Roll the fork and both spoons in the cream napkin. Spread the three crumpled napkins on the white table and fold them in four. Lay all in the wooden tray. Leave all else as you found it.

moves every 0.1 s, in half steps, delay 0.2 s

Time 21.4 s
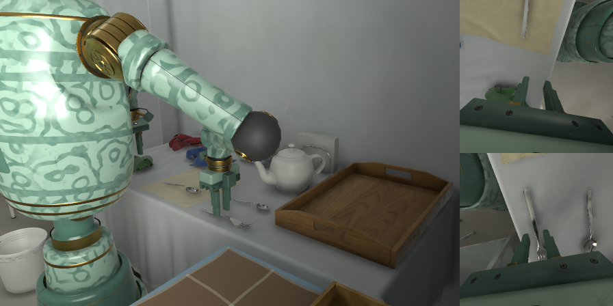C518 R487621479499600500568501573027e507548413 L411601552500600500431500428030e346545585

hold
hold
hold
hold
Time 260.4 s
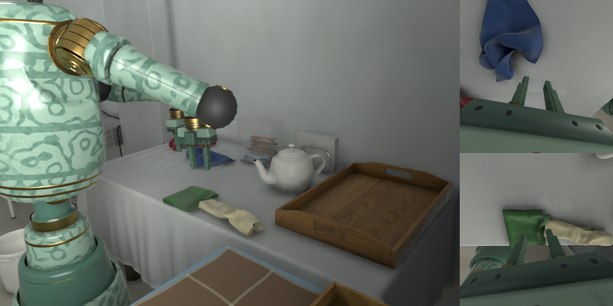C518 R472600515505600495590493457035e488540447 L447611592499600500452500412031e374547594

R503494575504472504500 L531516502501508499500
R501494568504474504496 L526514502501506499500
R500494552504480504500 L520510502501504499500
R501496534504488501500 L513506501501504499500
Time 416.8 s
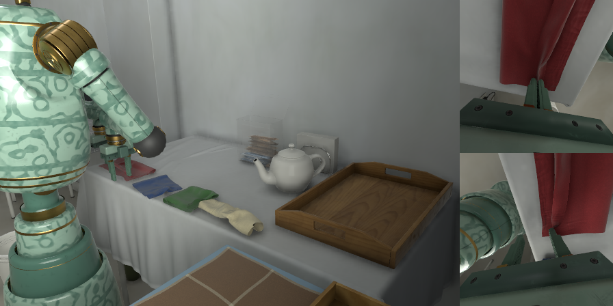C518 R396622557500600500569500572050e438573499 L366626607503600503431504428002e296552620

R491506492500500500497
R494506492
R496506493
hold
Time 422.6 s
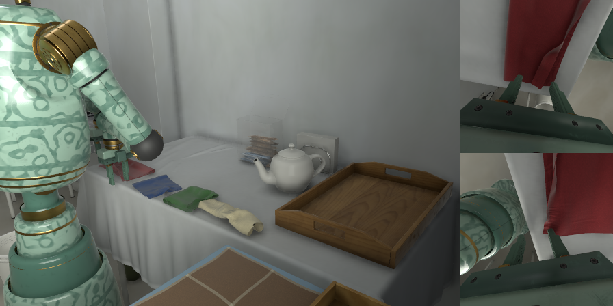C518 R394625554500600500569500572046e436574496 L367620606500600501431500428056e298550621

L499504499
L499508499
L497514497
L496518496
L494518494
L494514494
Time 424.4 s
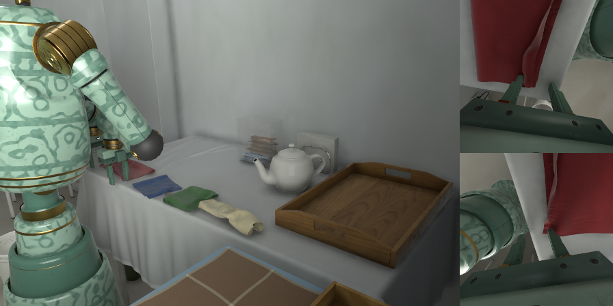C518 R394625554500600500569500572046e436574496 L360625599500600501431500428052e292552619

L490500490
L493500490
L494500492
L494502494
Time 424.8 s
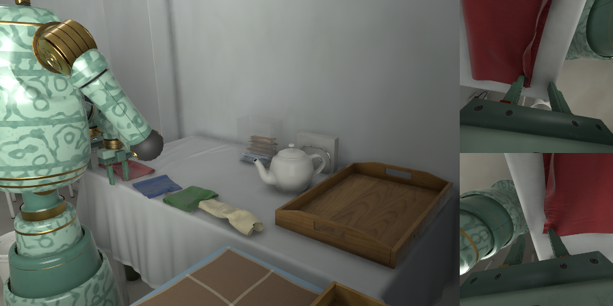C518 R394625554500600500569500572046e436574496 L357625596500600500431500428048e291552618

L496506496
L497508497500500500497
hold
hold
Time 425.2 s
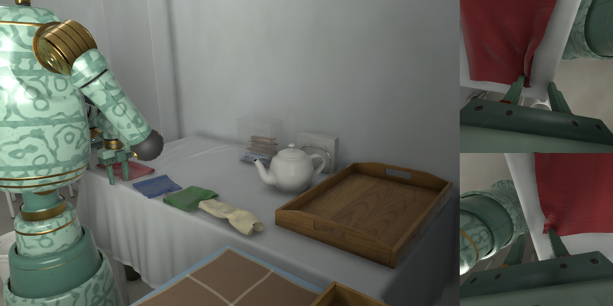C518 R394625554500600500569500572046e436574496 L356625595499600500431500428048e290552618

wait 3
R500496500 L499498499
R500488500 L499492499500498500500
R501480499 L500484500
R501476499 L500478500500496500500
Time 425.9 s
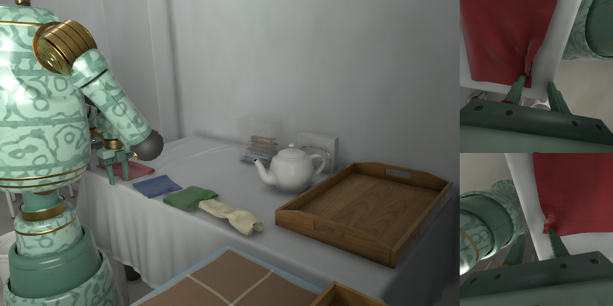C518 R394625554500600500569500572046e436574496 L356625595500600500431500428045e290552618

R503476500 L501478501
R503476500 L501480501500496500500
R506478500 L503484503500492500500
R506480500500500500497 L504490504500486500500
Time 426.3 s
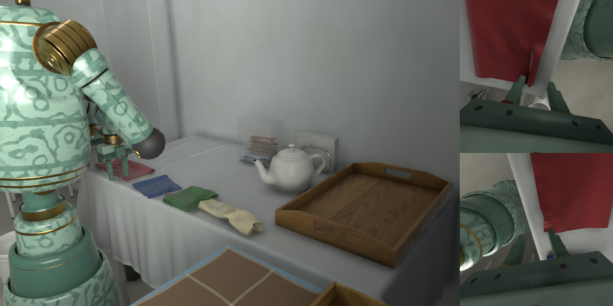C518 R395620554500600500569500572046e438573497 L356622595500600500432500426045e290551619

R511480500 L506492506499480501500
R518480501500502500500e511496497 L507492507500476500500
R525482499 L510492510500470500500
R527482498 L513494510499466499500
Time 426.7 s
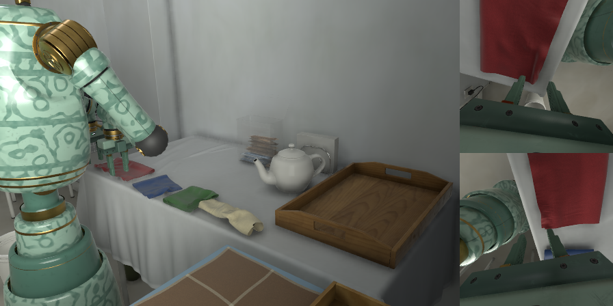C518 R396616554500600500569500572043e440572498 L357619596500600500440500420045e290550619

R531480499500502500500 L513494510499464499500
R535482501 L512494511500462500500
R538482501500502500500 L510496513500462500500
R542480499 L512496511500462500500
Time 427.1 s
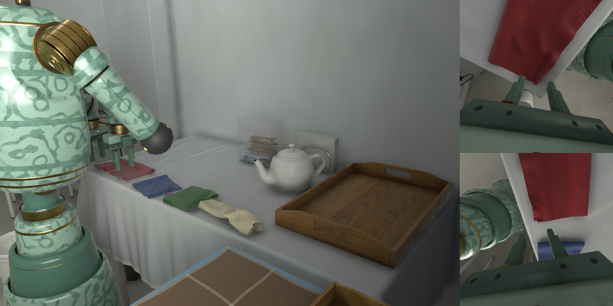C518 R402612554500600500570500571043e444570497 L360618598500600500461500408045e291550620

R542480499500502500500 L510496510500464500500
R545482499 L510498510500466500500
R547484500499504499500 L509500508500468500500
R547484500 L509500505500468500500
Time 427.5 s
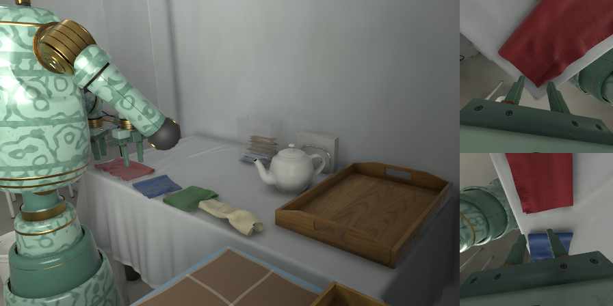C518 R411608554500600501571500570043e450566495 L362617601500600500488500401045e293551620

R548482499500502500500 L509500505500468500500
R545484499500502500500e518488484 L509502508500468500500
R545486499500504500500e514490486 L509504508500466500500
R544486500 L509504505500466500500
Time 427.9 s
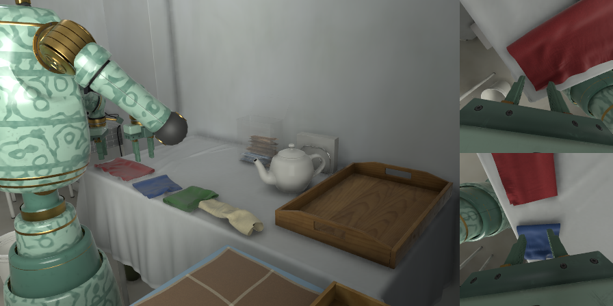C518 R421604554500600500572500569043e455562492 L364617602500600500512500401045e295551620

R541486501500502500500 L509504505500468500500
R540488499 L509506505501468499500
R537490499500502500500 L509506505501466499500
R531490499500502500497 L509506505500468500500
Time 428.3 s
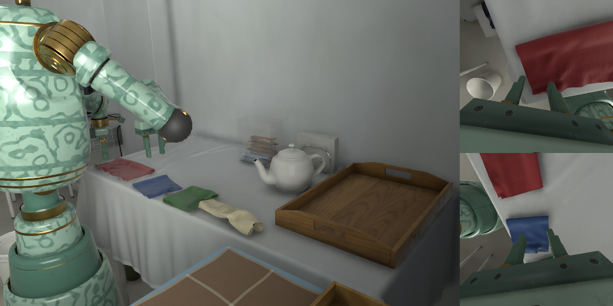C518 R430601554500600500574500567043e459559489 L366618604499600500537500407045e296553620

R528490499 L509506505499470499500
R524492501500502500500 L507504504499472499500
R520494500 L506504503500476500500
R514496500 L506504503500478500500
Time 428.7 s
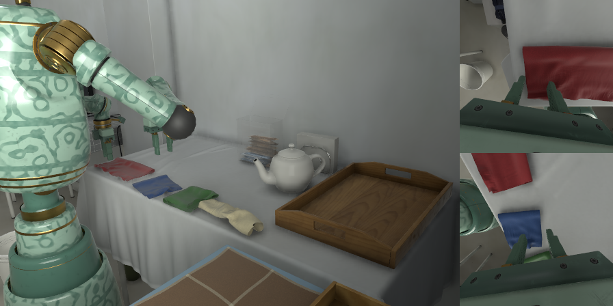C518 R437599554499600500575500567040e461557487 L368620605500600500558500418045e298554619

L506504503500482500500
R503498500 L504504501500486500500
L501502501500490500500
L500500500500492500500
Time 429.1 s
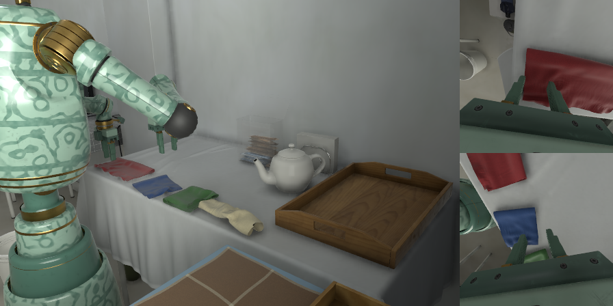C518 R441598554499600500575500566040e462556487 L369621606500600500571500429045e299555618

L500500500
hold
hold
hold
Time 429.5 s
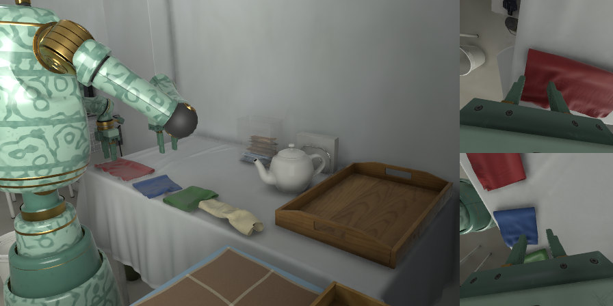C518 R441598554500600500575500566040e462556487 L370621606500600500575500434045e299555618

hold
hold
L500498497
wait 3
L500504500
L499510499
L499516499
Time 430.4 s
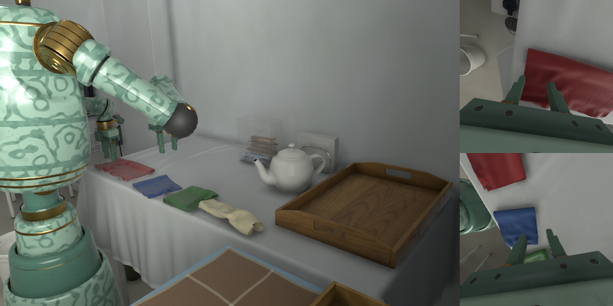C518 R441598554500600500575500566040e462556487 L370621606500600500575500433045e299555618

L500520497
L500518497
L499512499
L499506499
